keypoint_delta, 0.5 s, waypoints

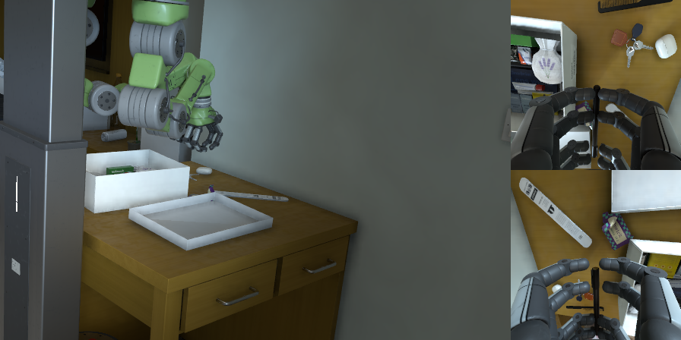R -118 450 1943, 12 98 12, -69 17 -70, 12, tips 18 -16 130, 18 12 130, -18 16 129, -18 -17 130. L -195 448 2017, 0 100 0, 70 0 72, 3, tips 18 10 130, 18 -9 130, -18 -9 131, -18 10 130. Base. Camera 603, 3 25 97, 99 -11 0

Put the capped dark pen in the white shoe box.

R516495491523494524476505474t500485501i500520501m500515502r500485502 L499500499496501495502501502t500488492i500521485m500521484r500478485 B500500500
